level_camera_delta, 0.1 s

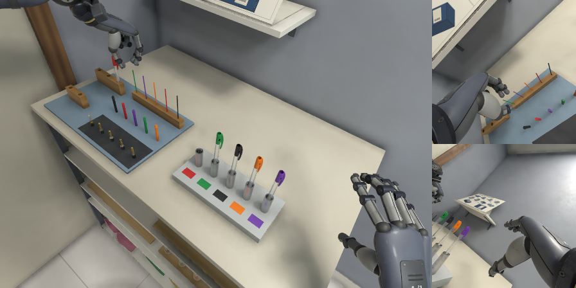R 258 372 215, -7 43 90, -3 -91 42, 96, tips 15 -12 123, 21 106 124, 4 106 125, -13 107 122, -28 104 102. L -213 381 656, 1 100 -1, -71 -1 -71, 22, tips 15 -29 124, 24 -65 126, 7 -65 125, -10 -40 66, -21 -39 59. Base. Camera 553, 6 72 69, 100 -8 0

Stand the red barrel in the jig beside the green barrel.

Rt500500500i500500500r500500500l500500500 L463502539501488501501t500501500i500500500m500501500r500500500l500500500 B500500500
